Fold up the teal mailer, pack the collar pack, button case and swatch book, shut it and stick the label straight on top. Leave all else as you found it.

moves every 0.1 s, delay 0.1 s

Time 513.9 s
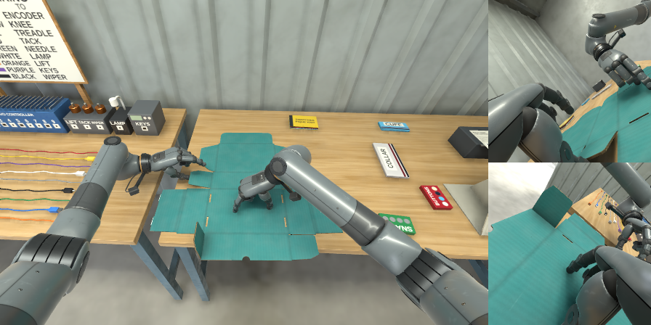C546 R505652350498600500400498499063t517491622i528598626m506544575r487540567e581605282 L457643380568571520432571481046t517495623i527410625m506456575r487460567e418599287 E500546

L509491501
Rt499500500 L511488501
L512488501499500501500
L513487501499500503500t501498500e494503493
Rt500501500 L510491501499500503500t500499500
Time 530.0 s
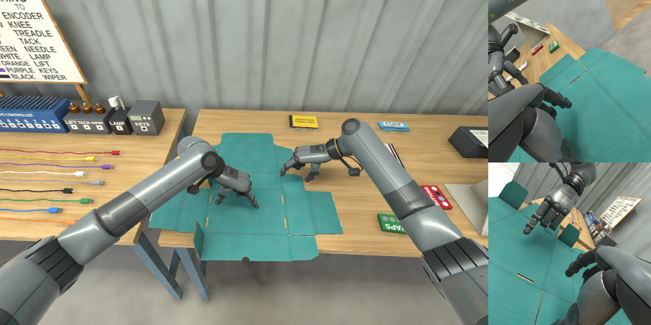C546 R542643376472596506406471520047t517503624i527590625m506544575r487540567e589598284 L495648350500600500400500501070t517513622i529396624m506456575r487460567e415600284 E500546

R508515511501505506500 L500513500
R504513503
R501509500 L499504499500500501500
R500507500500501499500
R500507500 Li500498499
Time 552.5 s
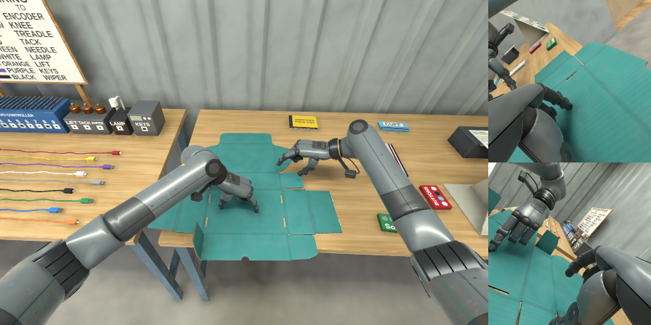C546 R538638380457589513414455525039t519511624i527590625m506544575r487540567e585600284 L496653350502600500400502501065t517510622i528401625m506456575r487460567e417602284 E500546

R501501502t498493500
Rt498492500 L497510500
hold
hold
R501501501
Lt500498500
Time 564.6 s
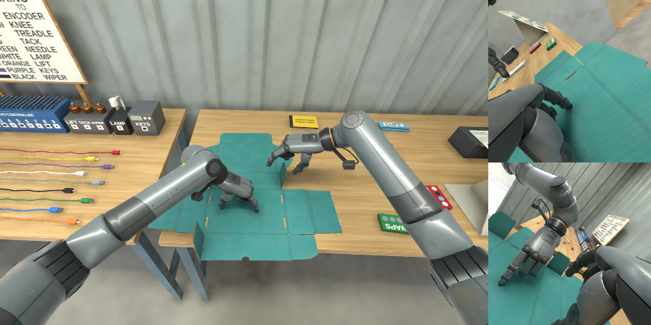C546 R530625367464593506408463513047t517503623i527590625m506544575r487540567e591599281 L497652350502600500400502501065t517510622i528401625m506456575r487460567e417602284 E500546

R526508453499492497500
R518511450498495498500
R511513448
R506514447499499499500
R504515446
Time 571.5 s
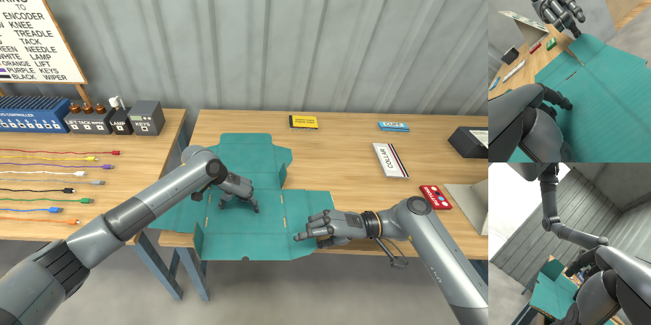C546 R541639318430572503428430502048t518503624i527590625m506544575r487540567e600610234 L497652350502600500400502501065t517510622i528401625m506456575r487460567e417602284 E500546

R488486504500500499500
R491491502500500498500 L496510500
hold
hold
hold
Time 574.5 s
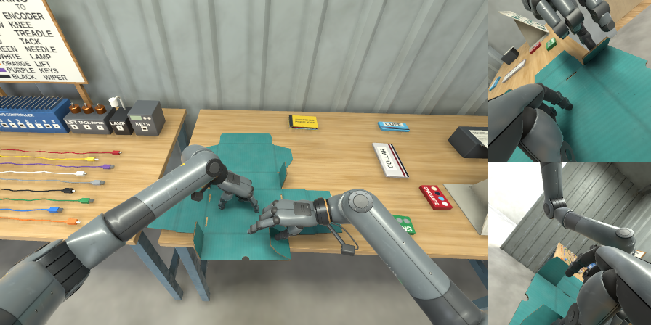C546 R511639321443582502418443503047t517504624i527590625m506544575r487540567e596613244 L497652350502600500400502501065t517510622i528401625m506456575r487460567e417602284 E500546

R500495503500500495500
R506466502500500491500
R516455504499500488500
R526461507499500487500t500499500
R536478516499500490500
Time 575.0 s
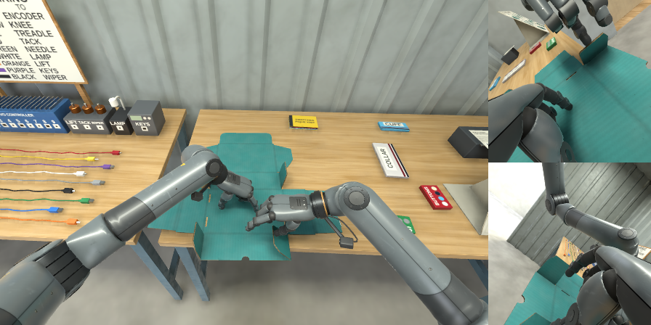C546 R513631322453588502412453503046t517504624i527590625m506544575r487540567e601608248 L497652350502600500400502501065t517510622i528401625m506456575r487460567e417602284 E500546

R542493523499500494500
R545501527500500496500
R546505528500500496500
R545508528
R544511527
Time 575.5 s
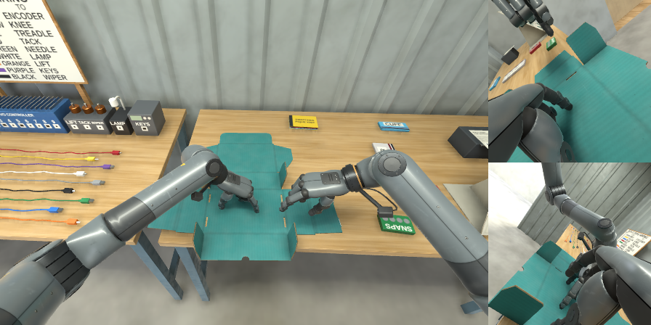C546 R536626333465594502406465503047t517504624i527590625m506544575r487540567e607600254 L497652350502600500400502501065t517510622i528401625m506456575r487460567e417602284 E500546

R543515526
R543518527
R540524525
R534528521500500500500
R521532513500500501500
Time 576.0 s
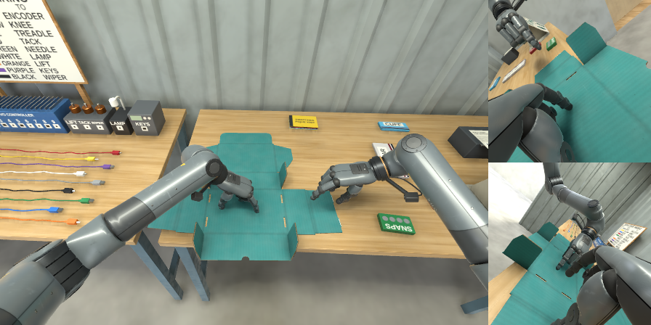C546 R560634347465594502406465503047t517504624i527590625m506544575r487540567e607598262 L497652350502600500400502501065t517510622i528401625m506456575r487460567e417602284 E500546

R508532506500500502500
R501525502
R499517501
R500509501
Rt500499500
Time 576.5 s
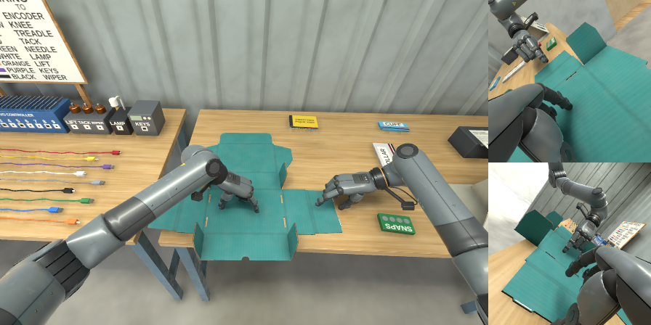C546 R565648350462593502407462503046t517504624i527590625m506544575r487540567e602600266 L497652350502600500400502501065t517510622i528401625m506456575r487460567e417602284 E500546

hold
hold
hold
Rt499497500
hold
hold
Rt499496499
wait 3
Rt499496500
hold
Rt499495500
hold
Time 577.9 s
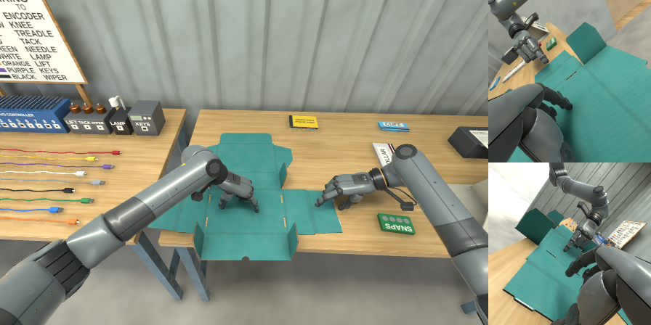C546 R566648351463593502407463503046t517504624i527590625m506544575r487540567e603600267 L497652350502600500400502501065t517510622i528401625m506456575r487460567e417602284 E500546

hold
hold
Rt499495499
hold
hold
hold
Rt499494500
hold
hold
Rt499494499
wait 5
Lt501498501
hold
Rt499495499
hold
hold
Lt501499500
Lt501499500
Rt499496499 Lt501498500
Lt501499500
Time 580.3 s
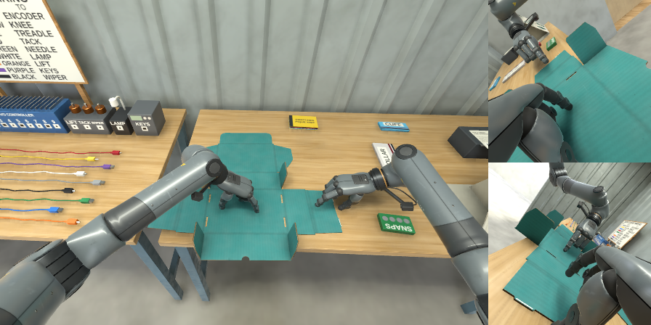C546 R566648350463593502407463503047t517503623i527590625m506544575r487540567e602600267 L497652350502600500400502501064t517510622i528401625m506456575r487460567e417602284 E500546

R500503501
Rt500497500
Rt500498500
Rt500499500
R499502501499500502500t500499500
R497500501500500505500t500499500
R494499501500500505500t500501500
R492500501
R491501501t500501501
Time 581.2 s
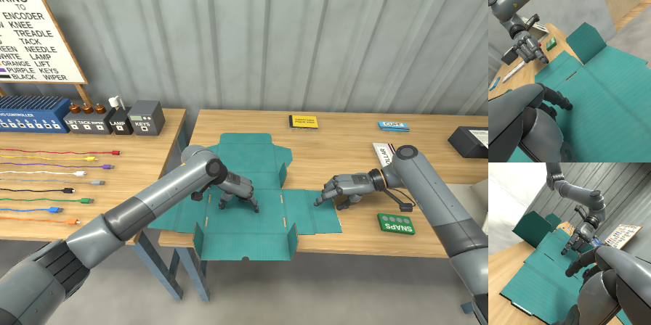C546 R564648350459591502409458503047t517503623i527590625m506544575r487540567e602601266 L497652350502600500400502502065t518510622i528401625m506456575r487460567e417602284 E500546

R491501501t500500501
R493501501
hold
L496510500
hold
R498502501t501504501 Lt500498501
hold
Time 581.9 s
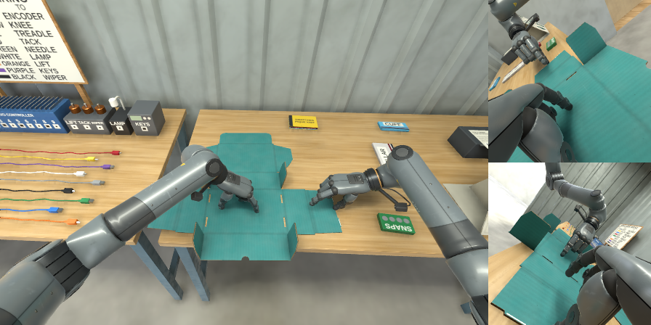C546 R561647350459591502409459503050t516501623i527590625m506544575r487540567e601601266 L496652350502600500400502501065t518510622i528401625m506456575r487460567e417602284 E500546

Rt501505501 Lt500498500
hold
Rt501506500
hold
Rt501507500
R498502501500500503500
R498500501500500505500t501507501
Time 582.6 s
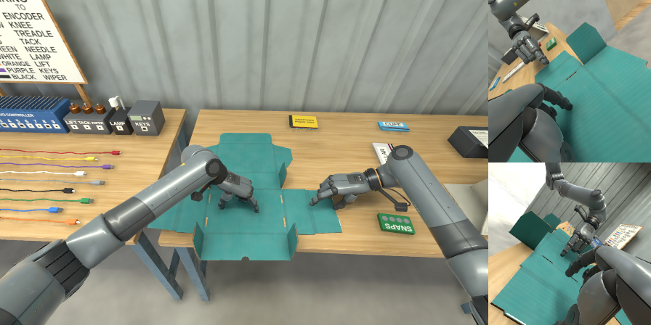C546 R561647350459591502409459503049t516501623i527590625m506544575r487540567e601601266 L496652350502600500400502501065t517510621i528401625m506456575r487460567e417602284 E500546

R498499501t501508501
R497498501
R497497501t501509501
R497495501t502510501
R496492501t502511501
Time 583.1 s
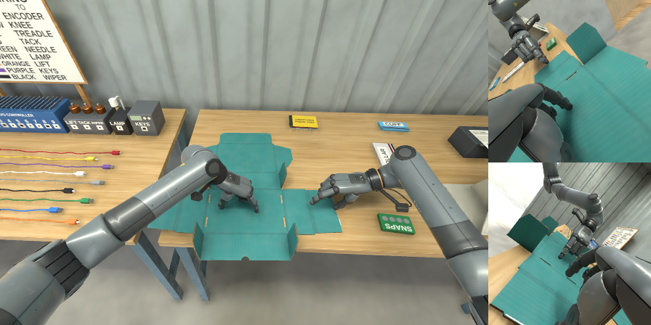C546 R561646350456590502410456503050t516500623i527590625m506544575r487540567e601602266 L496652350502600500400502501065t517510621i528401625m506456575r487460567e417602284 E500546

R496490501
R495489501t502512500
R493489501t502512500
R492489501t502513500
R492489501
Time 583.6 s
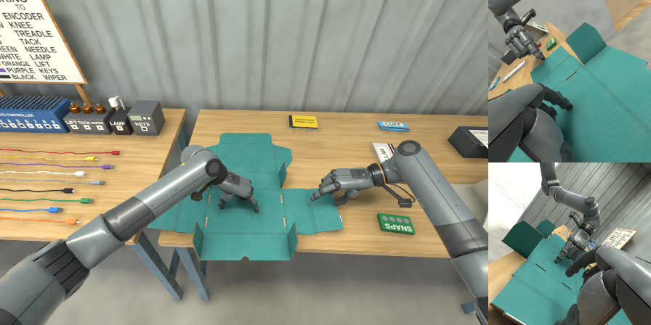C546 R560641350456590502410456503050t517500623i527590625m506544575r487540567e602601265 L496652350502600500400502501065t517510621i528401625m506456575r487460567e417602284 E500546

R491490501t502514501e503497500
R490490501
R490491501t502514501
R490492501t502513500
R501500501499500498500
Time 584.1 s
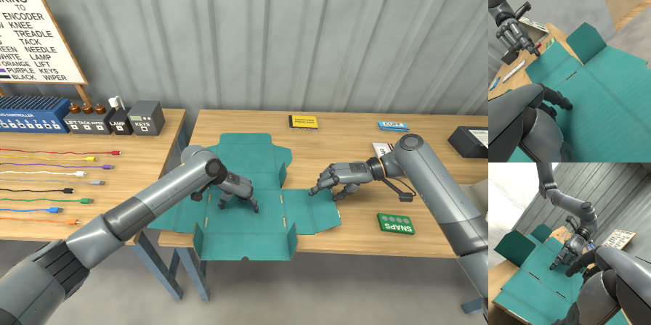C546 R557634350456590502410456503046t517504624i527590625m506544575r487540567e604599265 L496652350502600500400502501065t517510621i528401625m506456575r487460567e417602284 E500546

R516513501499500491500
R520521501499500488500t500499500
R512522501499500489500t499491500
R504522501500500490500t499490500
R501522502500500491500t499493500
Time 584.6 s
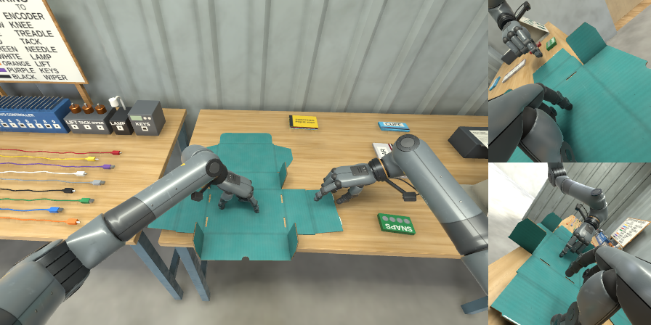C546 R563641350470595501405470504040t518510624i527590625m506544575r487540567e605598265 L496652350502600500400502501065t517510621i528401625m506456575r487460567e417602284 E500546

R500517502500500493500 L497510500
hold
R500502501
R500501501
hold
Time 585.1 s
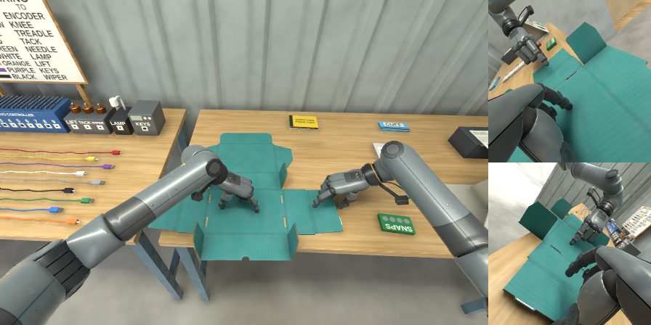C546 R564648350479598501402479503047t517503624i527590625m506544575r487540567e605598266 L497652350502600500400502501065t517510621i528401625m506456575r487460567e417602284 E500546

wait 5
L496510500
hold
hold
hold
hold
R499501502
hold
hold
hold
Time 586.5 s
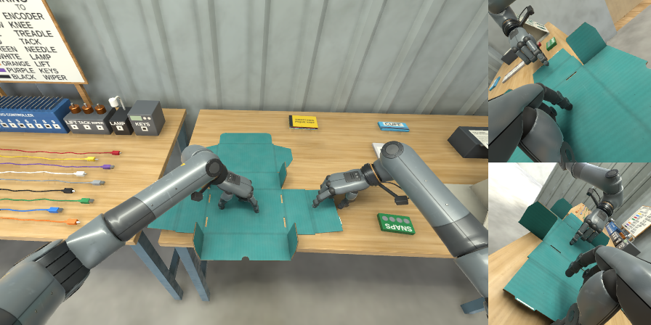C546 R564648350479598501402479503047t517503624i527590625m506544575r487540567e604598266 L497652350502600500400502501065t517510622i528401625m506456575r487460567e417602284 E500546

hold
hold
Lt500498501
hold
R500501501
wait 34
R499507501499500494500
R496512501499500489500 Lt499498500
R491509501499500492500
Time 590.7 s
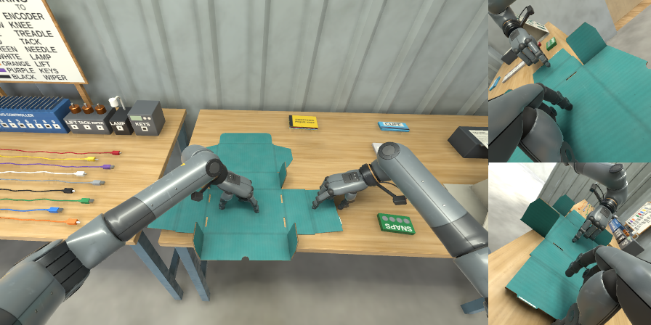C546 R564650350485599501401485503047t517503624i527590625m506544575r487540567e604598266 L496652350502600500400502501064t517509622i528401625m506456575r487460567e417602284 E500546

R489503501500500499500
R494498502501500507500
R500495501501500515500
R503494501500500519500t500505501 Lt500498501
R504494501500500519500t500506501
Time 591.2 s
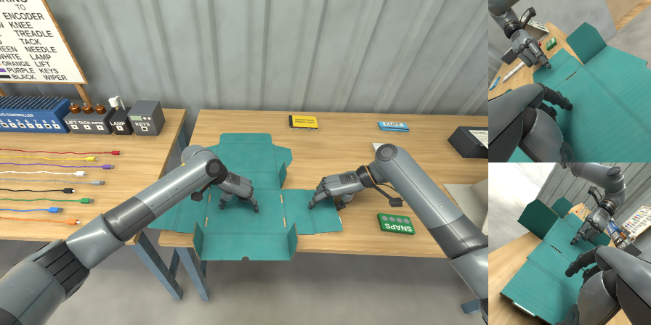C546 R561649350476597502403475504052t517499623i527590625m506544575r487540567e603599266 L496652350501600500400501501064t517509622i528401625m506456575r487460567e417602284 E500546

R503495501501500519500t500507501
R504495501501500519500t500508500 Lt500498500
R504495501500499519500t501508500
R505495501500499519500t501506500
R505494501500500518500
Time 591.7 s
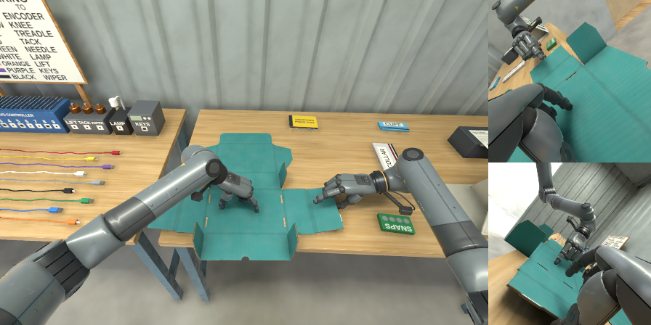C546 R563645350444583502417444503045t517506623i527590625m506544575r487540567e600602267 L496652350502600500400502501064t517509622i528401625m506456575r487460567e417602284 E500546

R504493501500500515500t500501500
R497490501500500508500
R490486501t500499500
R488483501t500498500e506499492
R489481501t500498500
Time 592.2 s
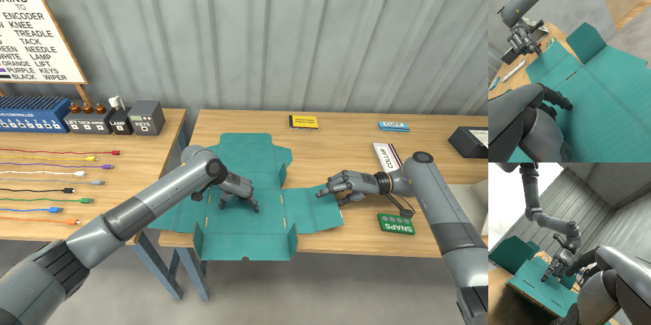C546 R561639350430572503428430502044t517506623i527590625m506544575r487540567e598603269 L496652350502600500400502501064t517509622i528401625m506456575r487460567e417602284 E500546

R489481501t500498500
R488482502500500500500
R487483502
R487484501
R489486501500500499500
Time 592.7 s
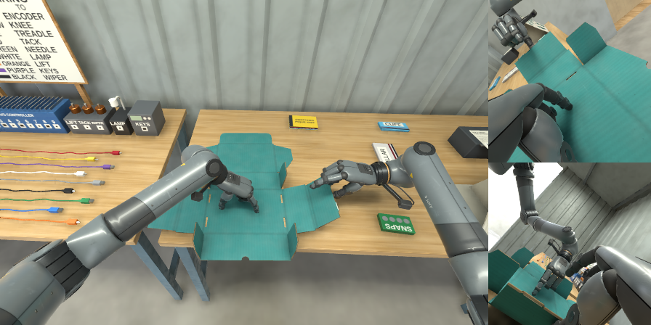C546 R554629350431572503428431502049t517502623i527590625m506544575r487540567e600603266 L496652350502600500400502501064t517509622i528401625m506456575r487460567e417602284 E500546

R496490502500500497500t500502501
R517502502499500492500
R537512501499500487500t500503501
R541513500499501484500t500503500 Lt500499500
R534510499499501483500t500501500
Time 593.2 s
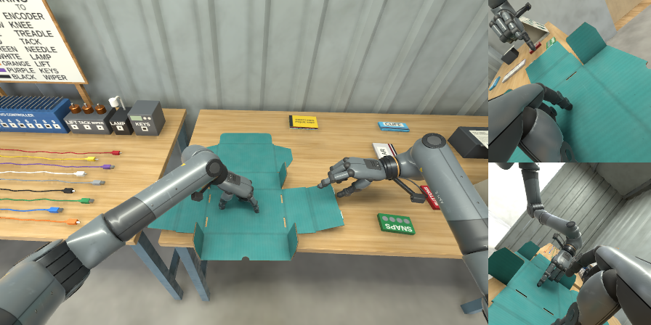C546 R563628350442581502419442503047t517504624i527590625m506544575r487540567e603600265 L496652350501600500400501501064t517509622i528401625m506456575r487460567e417602284 E500546

R527508497499501482500
R524507496498501481500t500499500e516484494
R523506497498501481500
R523506497499501481500
R523507497499501481500
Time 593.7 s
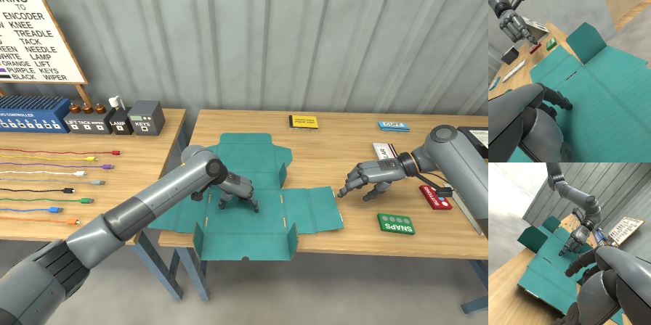C546 R579633348473596501404473506047t517504624i527590625m506544575r487540567e611592263 L497652350502600500400502501064t517510622i528401625m506456575r487460567e417602284 E500546

R523507496498501481500
R523507496499501482500
R520506497499500483500
R512504499499500489500
R504501501
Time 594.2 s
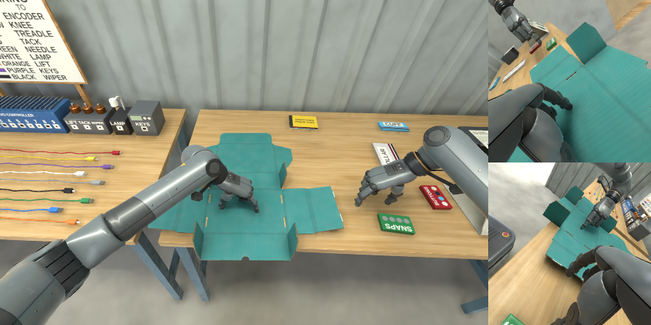C546 R592636345506600500400506507047t517504624i527590625m506544575r487540567e616585260 L496652350502600500400502501064t517510622i528401625m506456575r487460567e417602284 E500546

hold
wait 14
Rt502500500i500501500
Rt525514500i501514497m500501511r500500503
Rt550540490i503529491m500519538r500504526
Rt553564472i504539482m500567546r497540551
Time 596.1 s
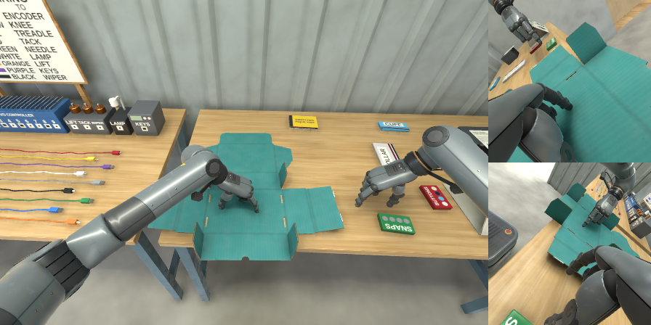C546 R592636345507600500400507507041t545518624i529605622m506546592r487539575e616585260 L496652350502600500400502501064t517510622i528401625m506456575r487460567e417602284 E500546

Rt525575457i504536477m500597518r492592534
Rt491563460m500587485r491596501
Rt480537476i501510490r494562478
Rt485515491i501505495m500511491
Rt493505498m500503496r499506494
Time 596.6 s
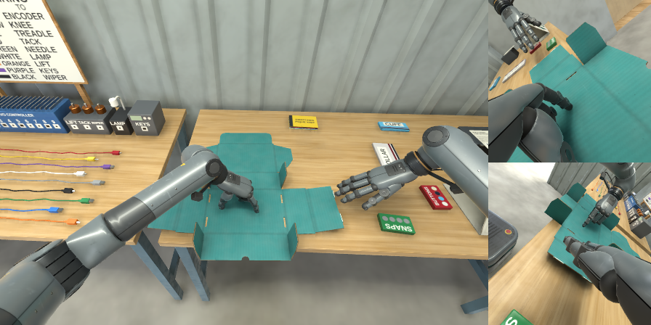C546 R592636345507600500400507507029t563600575i533640599m506651603r478642601e616585260 L497652350502600500400502501064t517510622i528401625m506456575r487460567e417602284 E500546

Rm500502498
Rt499500500
Rt501500500
Rt499500500
hold
hold
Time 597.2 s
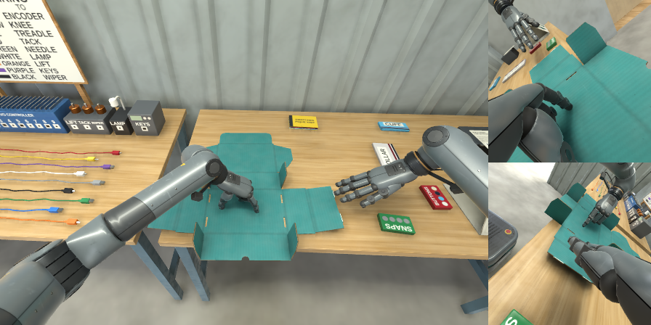C546 R592636345507600500400507507029t559603574i533643597m506653601r478644597e616585260 L496652350502600500400502501064t517510622i528401625m506456575r487460567e417602284 E500546

R512512502
R523523502
R520528502
R512528502
R505529501
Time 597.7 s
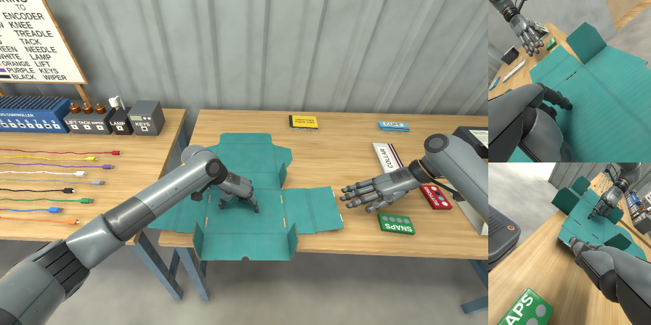C546 R600645345506600500400506507029t558603574i533643597m506653601r478644597e615586261 L496652350502600500400502501065t517510622i528401625m506456575r487460567e417602284 E500546

R500528501
R495519501
R489509501
R480504501500500500500
R472502502500500502500
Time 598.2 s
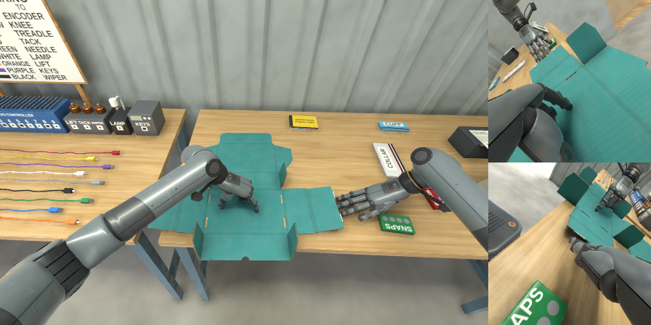C546 R597655345507600500400507507029t558603574i533643597m506653601r478644597e612590262 L496652350502600500400502501064t517510622i528401625m506456575r487460567e417602284 E500546

R468501502
R468501502500500502500m500500499
R469501501
R471500501500500501500
R473496502500500504500m500500501
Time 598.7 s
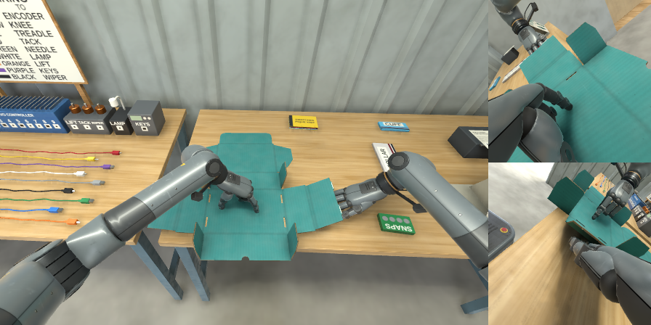C546 R580655345504600500400504507028t558603574i533643597m506652601r478644597e610594261 L496652350502600500400502501064t517510622i528401625m506456575r487460567e417602284 E500546

R475491502500500506500m500501500
R477484501500500505500
R478479501500500503500
R476480501
R472483502m500502497e500498504
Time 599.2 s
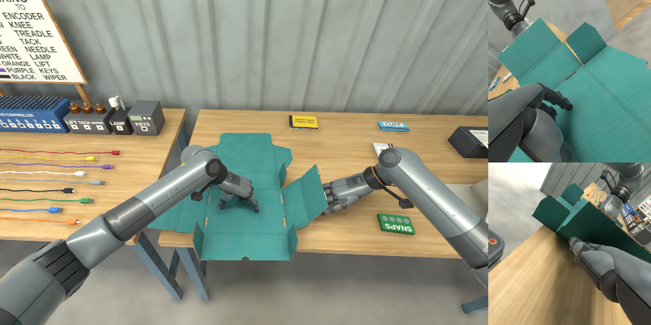C546 R567648345497600500400497507027t558603574i533643597m506651605r478644597e609596261 L496652350502600500400502501065t517510622i528401625m506456575r487460567e417602284 E500546

R469488502
R473493502m500503496
R498498501m500505494
R527500501m500505493
R543498501m500504494
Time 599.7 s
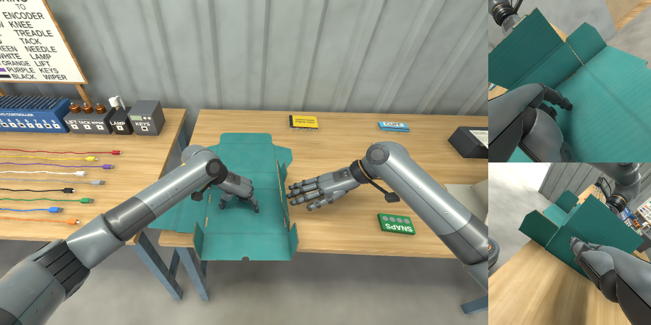C546 R560643345497600500400497507028t558603574i533643597m506652602r478644597e609595263 L497652350502600500400502501064t517510622i528401625m506456575r487460567e417602284 E500546

R546493500m500502497
R546486500
R542480498m500499503
R529469493500500499500m500498503
R514461487499500498500m500498503
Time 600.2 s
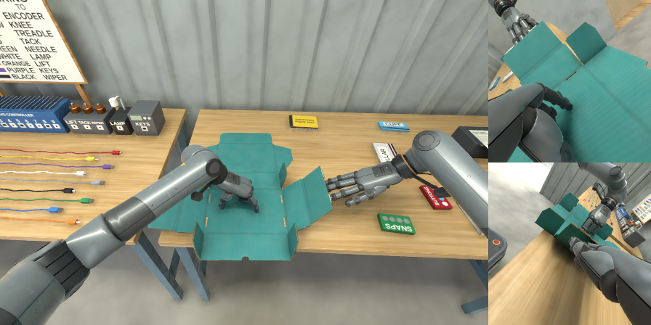C546 R583635344497600500400496507029t558603574i533643597m506655599r478644597e614589259 L496652350502600500400502501065t517510622i528401625m506456575r487460567e417602284 E500546

R496459482499500497500
R481465480
R468478481499499500500
R458491483499498501500
R453497484499497502500
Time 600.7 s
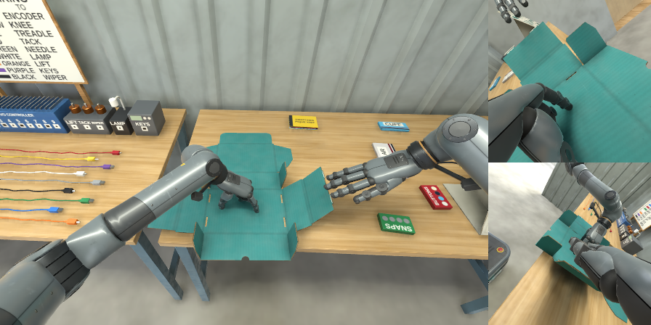C546 R575617334499600500400499506029t558603574i533643597m506653601r478644597e620582252 L496652350502600500400502501064t517510622i528401625m506456575r487460567e417602284 E500546

R452498483e499503498
R453498484500498502500
R453498483500498502500
R452497483500498502500
R456498485500498502500
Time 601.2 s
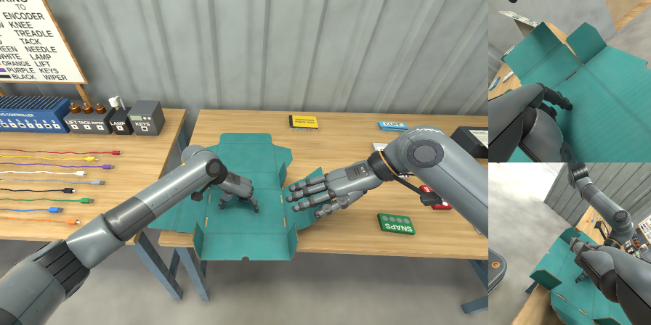C546 R549616324497600500400497502029t558603574i533643597m506653601r478644597e619585252 L496652350502600500400502501064t517510622i528401625m506456575r487460567e417602284 E500546

R472499492
hold
hold
R501501501
hold
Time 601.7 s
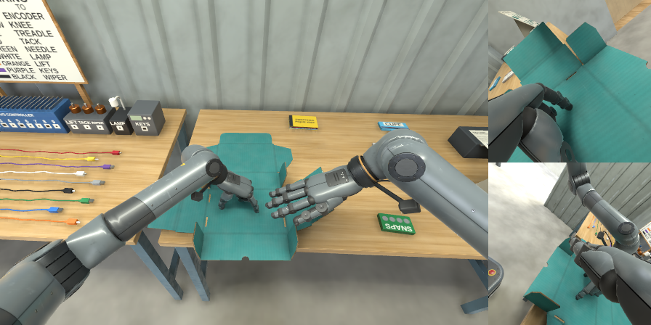C546 R540615320496600500400496501029t558603574i533643597m506653601r478644597e617587254 L496652350502600500400502501064t517510622i528401625m506456575r487460567e417602284 E500546

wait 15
Lt501499501
hold
Lt501498500
L496510500
Lt501498501
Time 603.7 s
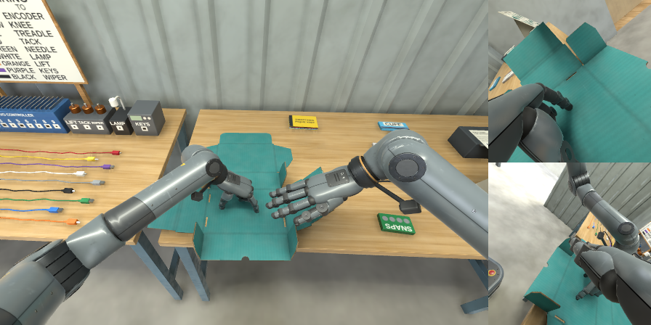C546 R540615320495600500400495501029t558603574i533643597m506653601r478644597e617587254 L497652350502600500400502501064t517510622i528402625m506456575r487460567e417602284 E500546

hold
Lt501497501
hold
Lt500499500
hold
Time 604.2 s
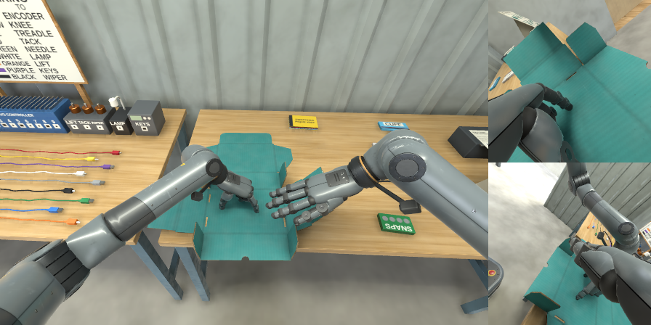C546 R540615320495600500400495501029t558603574i533643597m506653601r478644597e617587254 L497652350502600500400502502064t518509622i528401625m506456575r487460567e417602284 E500546

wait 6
Rt504499501i500498502m500499501
Rt519481511i499490510m500478517r501492507
Rt521453529i497478519m500432522r505452523
Rt498425543i496470521m500402491r508410504
Rt456412538i498478514m500422459r507412464
Rt442429520i498484508m500462454r503449448
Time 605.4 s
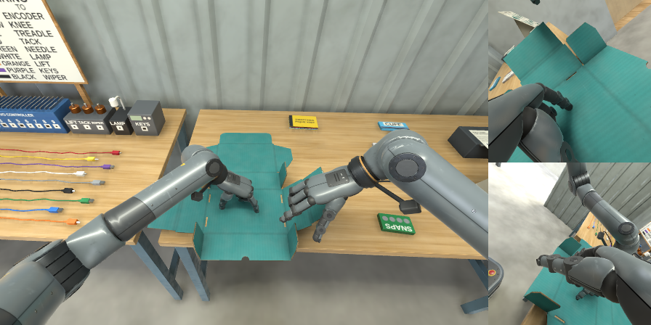C546 R540615320495600500400495501029t573544612i530616618m506564612r485570614e617587254 L497652350502600500400502501064t517509622i528401625m506456575r487460567e417602284 E500546

hold
Rt482481497m500498492
Rt491493498r500500497 Lt500499500
Rt495497499
Rr500500499
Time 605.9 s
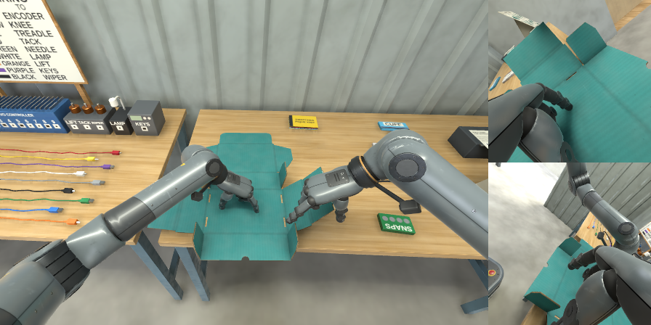C546 R540615320495600500400495501071t519488622i529606623m506544576r487541567e617587254 L497652350502600500400502501064t517509622i528401625m506456575r487460567e417602284 E500546

Lt500498500
Lt500499500
hold
R499501502t500502501i500496501
R492515499t500508502i499489502
R483534494t500512502i499484500
R481541492t500510501i499487497
